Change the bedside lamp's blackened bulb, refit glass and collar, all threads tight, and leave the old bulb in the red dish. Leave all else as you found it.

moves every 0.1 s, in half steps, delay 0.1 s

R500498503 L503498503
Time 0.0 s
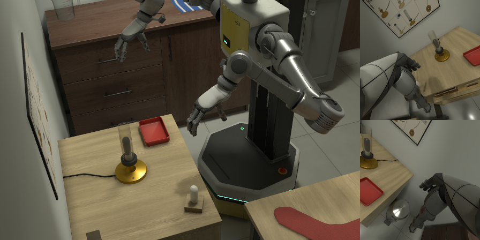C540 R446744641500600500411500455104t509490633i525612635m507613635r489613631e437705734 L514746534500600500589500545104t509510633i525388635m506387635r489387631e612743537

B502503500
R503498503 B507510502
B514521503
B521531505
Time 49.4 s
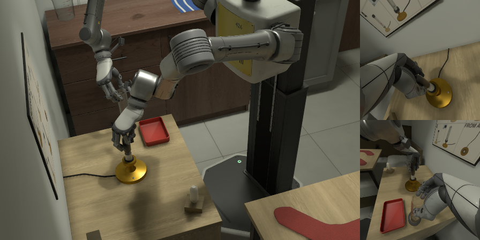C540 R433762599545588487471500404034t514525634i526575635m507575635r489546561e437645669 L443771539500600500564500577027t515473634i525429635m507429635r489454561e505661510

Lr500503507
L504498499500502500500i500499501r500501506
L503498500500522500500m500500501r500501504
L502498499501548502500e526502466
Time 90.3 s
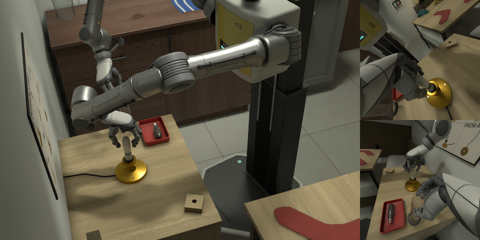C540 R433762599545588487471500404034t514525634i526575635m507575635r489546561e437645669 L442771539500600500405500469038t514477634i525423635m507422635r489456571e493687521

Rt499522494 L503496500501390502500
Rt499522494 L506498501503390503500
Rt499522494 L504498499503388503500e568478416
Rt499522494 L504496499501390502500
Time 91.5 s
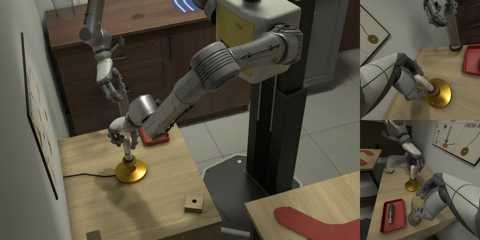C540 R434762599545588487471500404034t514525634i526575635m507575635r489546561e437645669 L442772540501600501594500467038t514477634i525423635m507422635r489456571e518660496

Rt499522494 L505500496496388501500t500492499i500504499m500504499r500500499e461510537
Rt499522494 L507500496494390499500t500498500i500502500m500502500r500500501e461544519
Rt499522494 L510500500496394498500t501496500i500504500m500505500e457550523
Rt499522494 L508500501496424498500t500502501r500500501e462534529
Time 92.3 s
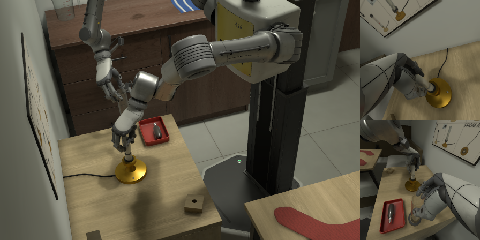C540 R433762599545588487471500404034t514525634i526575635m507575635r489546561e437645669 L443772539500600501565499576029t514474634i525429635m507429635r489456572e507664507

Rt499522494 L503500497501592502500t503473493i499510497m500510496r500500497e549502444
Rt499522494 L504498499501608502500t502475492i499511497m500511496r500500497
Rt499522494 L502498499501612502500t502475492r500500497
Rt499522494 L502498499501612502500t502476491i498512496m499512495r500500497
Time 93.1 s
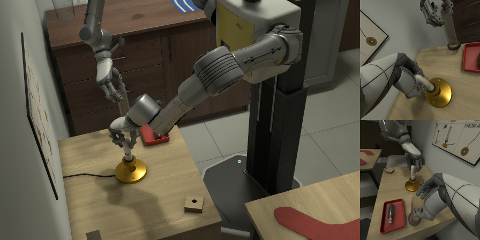C540 R434762599545588487471500404034t514525634i526575635m507575635r489546561e437645669 L443772539500600499583500445020t516468633i525432635m506432634r489456565e521665492

Rt499522494 L501498502501612502500t501483495i499507498e452548527
Rt499522494 L501498502502612499500t501485495m500507497r500499498e448572528
Rt499522494 L503498500500612497500t501485496i499505498m500506498e442582537
Rt499522494 L503498500499612498500t500486496r500499499
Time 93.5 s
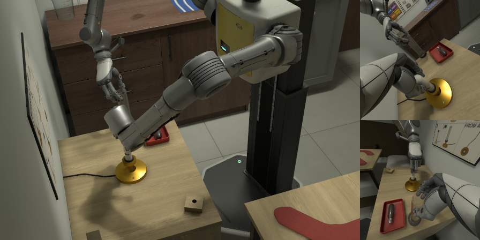C540 R433762599545588487471500404034t514525634i526575635m507575635r489546561e437645669 L443772539499600500515500401020t516468634i525432635m506432635r489455562e513673496

Rt499522494 L501498502500612500500t500487497r500499499
Rt499522494 L503498503500612500500t500487496i499507498e433560582
Rt499522494 L504498502499612498500t500486496
Rt499522494 L503500500499612498500t500485496m500507497
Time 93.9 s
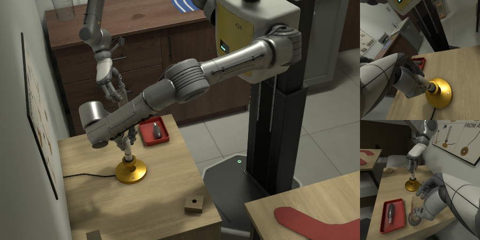C540 R433762599545588487471500404034t514525634i526575635m507575635r489546561e437645670 L443772539499600501437500423021t516468634i525431635m506431635r489454560e500685509

Rt499522494 L504498502497612500500t500486496
Rt499522494 L504498502497612500500t500486496
Rt499522494 L504498502499610498500t500485495
Rt499522494 L506498501499598498500t500485496
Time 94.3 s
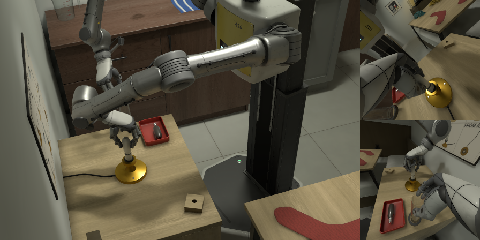C540 R433762599545588487471500404034t514525634i526575635m507575635r489546561e437645669 L443772539499600501400499495020t516468634i525431635m506431635r489454560e491685525

Rt499522494 L506498501497584500500t500485496
Rt499522494 L504498499497568500500t500485495i499507498e497478518
Rt499522494 L503498495500556500500t500485496m500504499
Rt499522494 L502498496500548500500t500485496
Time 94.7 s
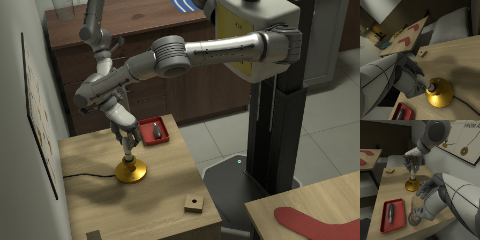C540 R433762600545588486471500404034t514525634i526575635m507575635r489546561e437645669 L443772540500600500416500555020t516468634i525431635m506433634r489454560e490678531

Rt499522494 L503498497498540501500t500488497i499506499m500503499
Rt499522494 L503498497498522501500t500495499i500502500m501501500
Rt499522494 Lt500500499i500499500m501500500
Rt499522494 Lt500501500m500500499
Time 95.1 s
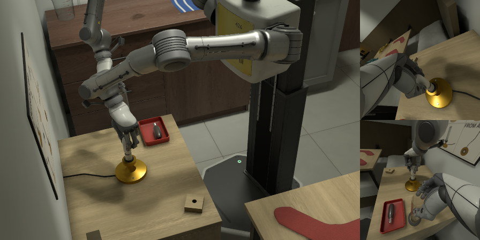C540 R433762599545588487471500404034t514525634i526575635m507575635r489546561e437645669 L443772540500600500434500576021t515469634i525431635m506433634r489454560e490673532

Rt499522494 Li500498500m500499500
Rt499522494 Lt500499500i500498500m500499500
Rt499522494 Lt500501500i500497500m500497500
Rt499522494 Lt499506500i500493500m500491500r500501503
Rt499522494 Lt498510500i500491500m500488500r500501506
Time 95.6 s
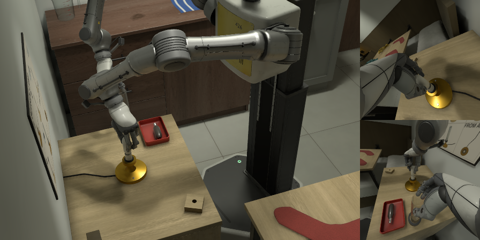C540 R433762599545588487471500404034t514525634i526575635m507575635r489546561e437645669 L443772539500600500435500576025t515471634i525428635m506431635r489454560e490673532

Rt499522494 Lt499507500m501491501r500501507
Rt499522494 Li500497500r500501506
Rt499522494 Lr500501505
Rt499522494m500490497 L503492500t500502500i500498500m500498500r500501504
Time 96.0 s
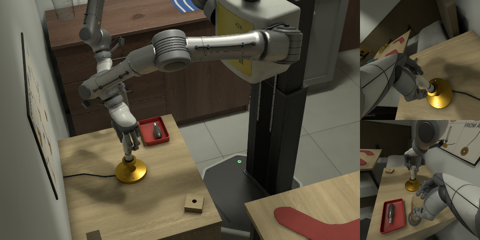C540 R433762599545588487471500404034t514525634i526575635m507575635r489546561e437645669 L443772539500600500435500576043t514479634i525420635m507419635r489455567e490673532

Rt499522494 L504482499
Rt499522494 L504468499t500503500i500496500m500497500
Rt499522494 L504452499500498500500
R503492495t499522494 L512438493500490500500t500503500i500497500m500497500
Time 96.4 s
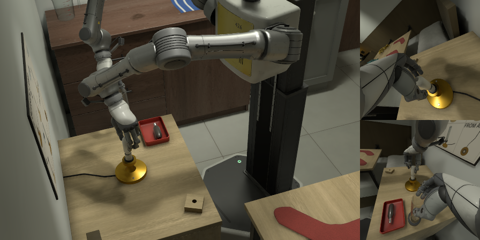C540 R433762599545588487471500404034t514525634i526575635m507575635r489546561e437645669 L443769539500600500435500576047t513481634i525417635m507417635r489456571e491671531

R504480486500498500500t499522494 L526432481500480500500t499504500i500496500m500496500
R507462471500494500500t499522494 L544436469500466500500i500498500m500497500
R509444454500488500500t499522494 L564444455502448499500t499505500i500495500m500495500
R510428440500484500500t499522494 L579452442502434499500t500502500i500498500m500498500e548472429
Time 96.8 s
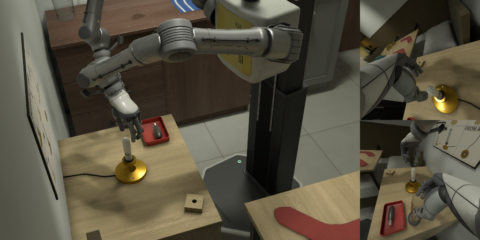C540 R433759597546588487472500404034t514525634i526575635m507575635r489546561e439642667 L446757537500600500427500568054t513484634i525414635m507414635r489456571e496662526

R511414429501482502500t499522494 L589456435500426500500t499504500i500495500m500495500e562470421
R514406423500482500500t499522494 L593458434500422500500t500502500i500498500m500498500e574474413
R514402423500482500500t499522494 L595458432502422499500t499505500i500495500m500495500e584478410
R512406423500482500500t499522494 L594458435502422499500t500502500i500499500m500499500e595486408
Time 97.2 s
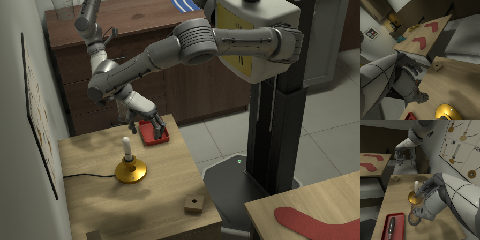C540 R435740582547588494486500401034t514525634i526575635m507575635r489546561e447632654 L465745523499600500402499518064t512489634i525409635m507409635r489456571e511653508

R512412420498482501500t499522494 L594458435500420497500t499504500i500496500m500496500e608500405
R514426416498484501500t499522494 L593456434500422497500t500502500i500498500m500498500e621506411
R514444413500490500500t499522494 L592454432502422499500t499505500i500495500m500495500e633510419
R514464413499494498500t499522494 L591452435502422499500t500502500i500498500m500498500e638508435
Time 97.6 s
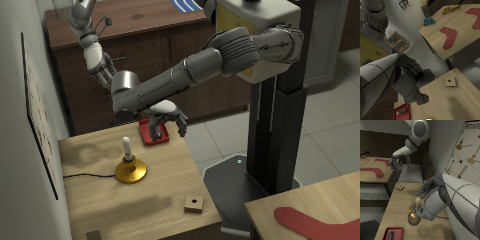C540 R438722565547588500499500400034t514525634i526575635m507575635r489546561e455625641 L485736509499600500408499461071t512493634i525405635m507405635r489456571e535650488

R512482415t499522494 L591450438502424499500t499505500i500496500m500495500e643514447
R510492427t499522494 L590448439500424497500t500502500i500498500m500498500e646516460
R510496443498500501500t499522494m500489496 L588448440500424497500t499505500i500495500m500495500
R507498461t499522494 L588448443502426499500t500502500i500498500m500498500
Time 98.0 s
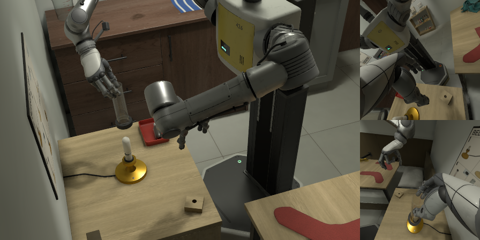C540 R440717546547588502502501400034t514525634i526575635m507575635r489546561e458628628 L505726494499600500445499417079t511497634i526401635m507401635r489456571e569652476

R503500479t499522494 L588446443502426499500t499505500i500495500m500495500
R501500492t499522494 L580450447500430497500t499506500i500493500m500493500e623534505
Rt499522494 L570458453499440498500t499509499i500493501m500490500
Rt499522494 L556468461499452498500t499508499i500493500m500492500
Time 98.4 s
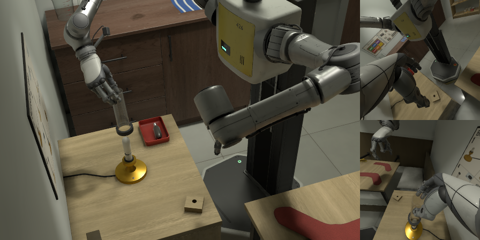C540 R441717539547588502502500400034t514525634i526575635m507575635r489546561e458630623 L523715481499600501497500400091t510502634i526395635m507396635r489456571e600657476

Rt499522494 L538476477499468498500i500496499
Rt499522494 L520484489499482498500
Rt499522494
Rt499522494 L501498502
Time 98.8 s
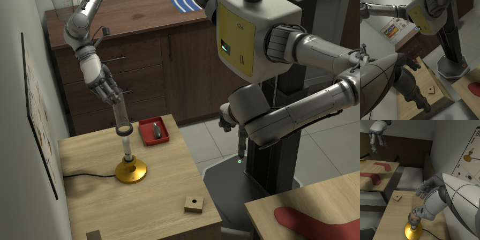C540 R441717539547588501502500400034t514525634i526575635m507575635r489546561e458631623 L532710475499600500523500403104t509510633i526390636m507388635r489456571e614661479

Rt499522494
R503496503t499522494 L503498503
Rt499522494
Rt499522494 L502496506
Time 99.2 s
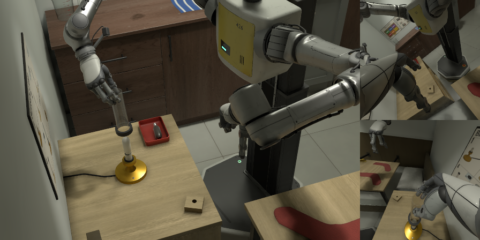C540 R441717539547588501502500400034t514525634i526575635m507575635r489546561e458630623 L532710474500600500524500403104t509510633i525392636m507388635r489456571e614661479

R501496507t499522494 L499496508
R501496507t499522494
Rt499522494
Rt499522494
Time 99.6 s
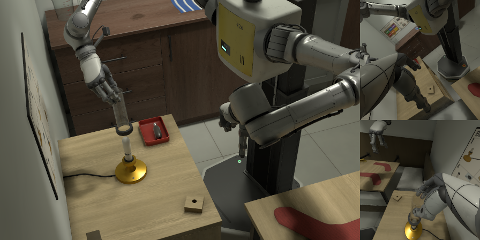C540 R441717539547588501502500400034t514525634i526575635m507575635r489546561e458630623 L532709475500600500524500403104t509510633i525392636m507388635r489456571e614661479

Rt499522494
Rt499522494
R501502504t499522494 L501502504
R501514504t499522494e499524493 L501514504e494516499
R501528504t499522494e499540493 L501528504e494532499
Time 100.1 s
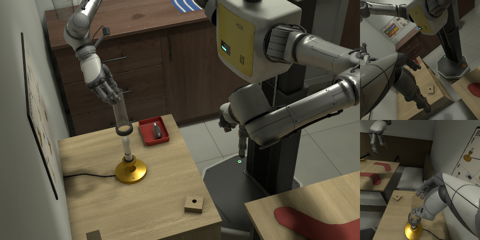C540 R441718539547588501502500400034t514525634i526575635m507575635r489546561e458630623 L532710475500600500524500403104t509510633i525392636m507388635r489456571e614661479

R501540502t499522494e498550494 L501540504e493542498
R501548502t499522494e494552492 L501548502e495542497
R501548504t499522494e494552492 L501548502e495542497
R501544504t500522494e496550493 L501544504e495540497
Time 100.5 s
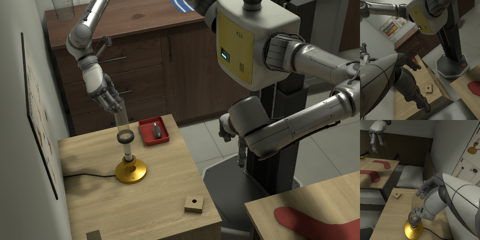C540 R441728539547588501502500400034t514525634i526575635m507575635r489546561e458639623 L532720475500600500524500403104t509510633i525392636m507388635r489456571e614669479

R501540504t500522494e498548494 L501540504e494540499
R501538504t500522494e498548494 L501538504e493540498
R503536503t500522494e498546494 L501536504e493540498
R501534502t500522494e498546494 L501536504e493538498
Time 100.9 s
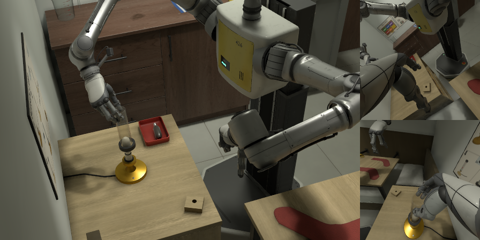C540 R441738540547588501502500400034t514525634i526575635m507575635r489546561e458648623 L532730475500600500524500403104t509510633i525392636m507388635r489456571e614679479

R500536503t500522494e498546494 L501536502e494540499
R501538504t500522494e498548494 L501538502e493540498
R501540504t500522494e498548494 L501540504e494540499
R501534502t500522494e499546496 L501534504e494540499
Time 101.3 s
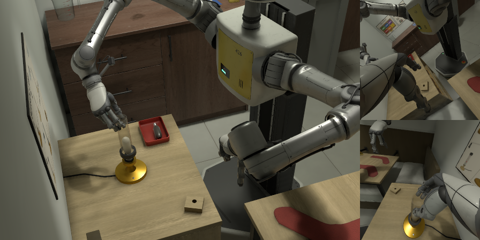C540 R441746540547588501502500400034t514525634i526575635m507575635r489546561e458657623 L532738475500600500524500403104t509510633i525392636m507388635r489456571e614687479

R501522502t500522494e502540496 L501524504e493536498
R501508504t500522494 L503510503
Rt500522494
Rt500522494
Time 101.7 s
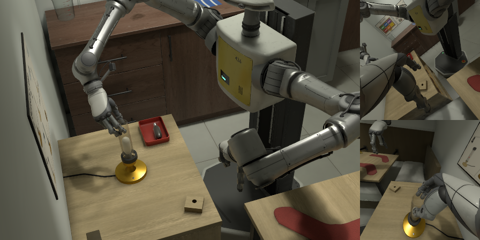C540 R441751539547588501502500400034t514525634i526575635m507575635r489546561e459664623 L532743475500600500524500403104t509510633i525392636m507388635r489456571e614695479

Rt500523494
Rt500522494 L500500503
Rt500522494
Rt500522494
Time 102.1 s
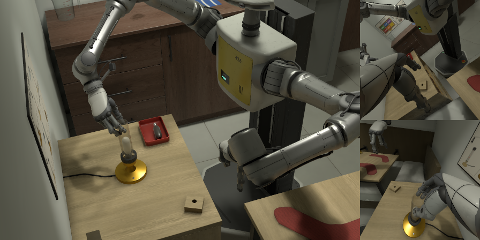C540 R441751540547588501502500400034t514525634i526575635m507575635r489546561e458664623 L532743475500600500524500403104t509510633i525392636m507388635r489456571e614694479

Rt500523494
Rt500523494
R500502503t500522494
R500506503t500522494
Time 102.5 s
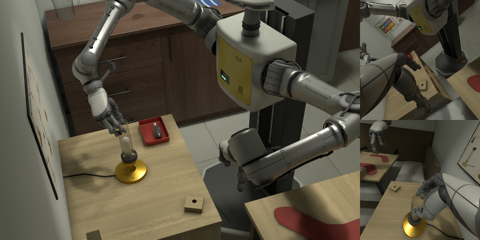C540 R441751540547588501502500400034t514525634i526575635m507575635r489546561e459664623 L532743475500600500524500403104t509510633i525392636m507388635r489456571e614695479

R500508503t500522494
R500510503t500523494
R500510503t500523494
R501510504t500522494
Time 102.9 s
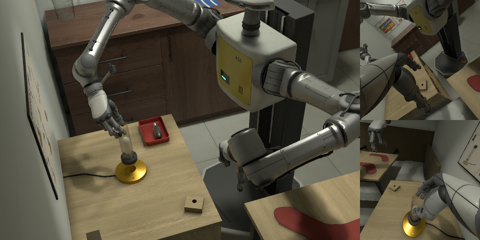C540 R441753539547588501502500400034t514525634i526575635m507575635r489546561e458665623 L532743475500600500524500403104t509510633i525392636m507388635r489456571e614695479

R501506504t500522494
R501506504t500513497i499494499m500494498
R500506503t500501500i500499500m500499500
R500506503t500499500i500501500m500501500
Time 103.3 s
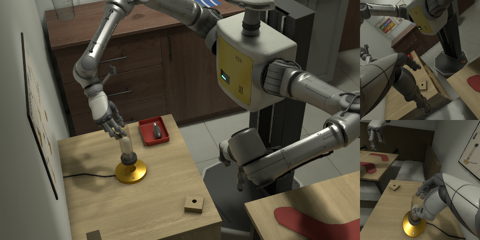C540 R441755540547588501502500400035t514524634i526575635m507575635r489546561e457666623 L532743475500600500524500403104t509510633i525392636m507388635r489456571e614694479

hold
Rt500500499i500501500m500501500
Rt500499500i500501500m500501500
Rt499496500i500505500m500505500
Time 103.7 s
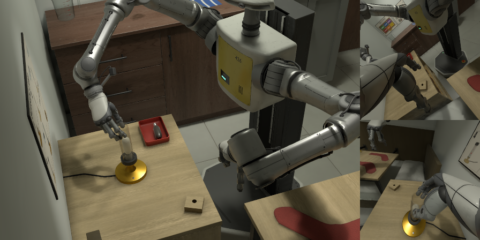C540 R441756540547588501502500400039t514522634i526577636m507577635r489546561e457666622 L532743475500600500524500403104t509510633i525392636m507388635r489456571e614694479

Rt499493500i499509500m500508500r500498505
Rt499495500i499507500r500499506
Rt500498500r500499506
R501500502499498496500m499501500r500499506
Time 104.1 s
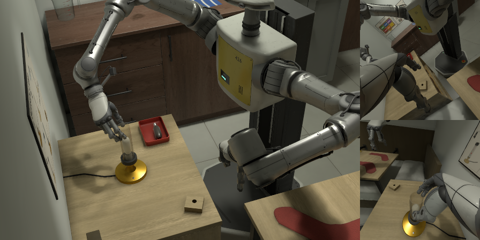C540 R441756540547588501502500400052t513516634i525585636m508584635r489545566e457666622 L532743475500600500524500403104t509510633i525392636m507388635r489456571e614695479

R503504503501496489500t499497500i500504500m499504500
R501514504502492480500t499493500i500507500m500507500r500499503
R500530503503486472500t499491500i500509500m500509500
R501550502503482469500r500500501
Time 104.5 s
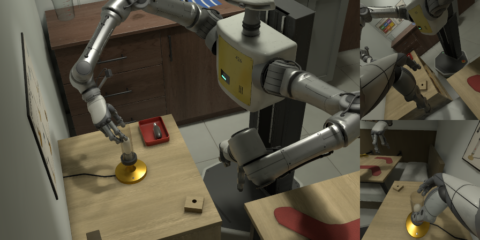C540 R441757540556583504507501400061t512512634i525590636m507590635r489543571e454671622 L532743475500600500524500403104t509510633i525392636m507388635r489456571e614694479

R501572502503478472500
R502584499502478477500
R503588500501480489500
R503580500500482497500t501505500i500497500m500497500
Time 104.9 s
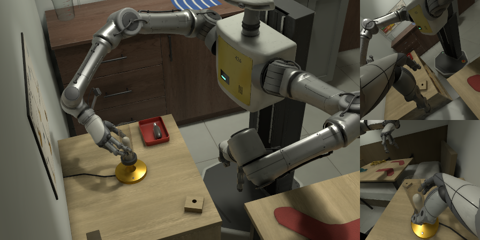C540 R442773540569571517523500403071t512508634i525595636m507594635r489543571e445693614 L532743475500600500524500403104t509510633i525392636m507388635r489456571e614695479

R504566502500488500500t501506500i500494500m500493500
R504548502500494500500t501506500i500491500m500490500
R503528503t501505500i500496500m500495500
R500514503498498501500t501504500i500495500m500499500
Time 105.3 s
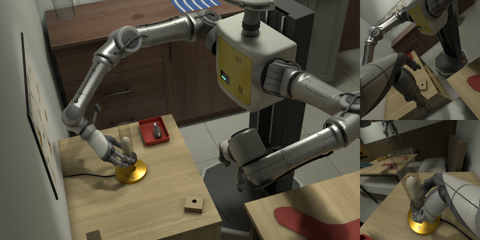C540 R442786540568570522531500405058t512513634i525587636m507587636r489543571e444708609 L532743475500600500524500403104t509510633i525392636m507388635r489456571e614695479

Rt501504501i500496500
Rt500502500i500498499m500497499
Rt500512498i500495499m500492498r500500498
Rt501522496i499490499m500487497r500500497
Rt502525495i499489499m500486497r500500497
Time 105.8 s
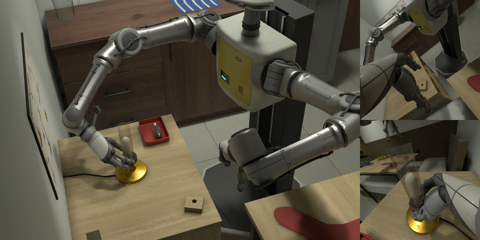C540 R442788540567571522532500405054t513516634i526585635m507587635r489543571e444710608 L532743475500600500524500403104t509510633i525392636m507388635r489456571e614695479

Rt502525495i499488498m499485497r500500497
Rt501522496i499490498m499486497r500500497
R500500503t501520497i499491499m500487498r500500497
Rt501517497i499496500m500489498r500500497
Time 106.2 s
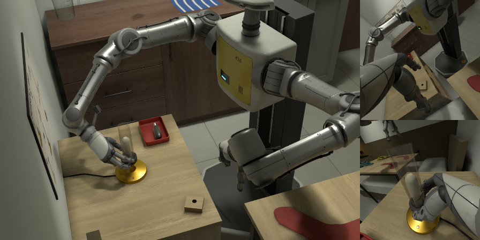C540 R442788540567571522532500405050t513517634i526581635m506586635r489544567e444710608 L532743475500600500524500403104t509510633i525392636m507388635r489456571e614695479

R501500502t500514498i498499500m500491498r500501497
Rt500511499i498500501m500492499r500501497
R501500502501502502500t500508500i499502501m500493499r500501497
R501500504501512502500t500507500m500494499r500501498
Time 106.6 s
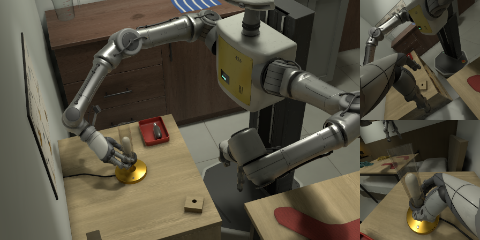C540 R442787540567571522531499405051t513517634i526580635m507587636r489545563e444710608 L532743475500600500524500403104t509510633i525392636m507388635r489456571e614695479

R499502506502524499500t500506499i499502500r500502499
R501502507500540500500t500505499i499503500m500495499r500501501
R500500510501556502500t500504499r500500502
R502500512501572502500t500507499m500495499r500499503
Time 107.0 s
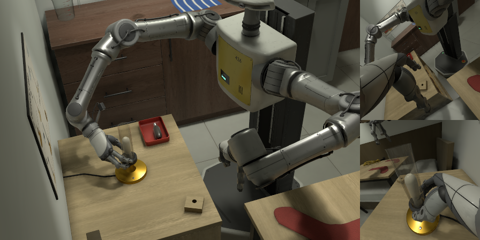C540 R442788540571570506509499400052t513515634i526581635m507586636r489546562e441704614 L532743475500600500524500403104t509510633i525392636m507388635r489456571e614695479

R503500513500584500500t500511499i499501500m500493498r500500501e485436580
R503498513500588500500t501515499i499497500r500500499
R505500512500586500500t501518498i499494499m500492498r500501498
R506500511501568502500t501519498r500501498
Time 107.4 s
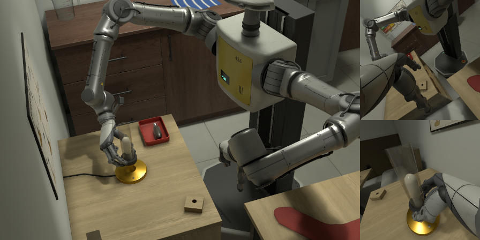C540 R442788540561570464450499414053t513515634i525582635m507585635r489546563e437691632 L532743475500600500524500403104t509510633i525392636m507388635r489456571e614695479

R508502509503546500500t501518498m500493499r500501498 L500498503500500500500
R506502508502536499500t501515498i499496500e458642600
R504502507500534500500t500513498e477620566
R504502505500540500500t500511498e490588529
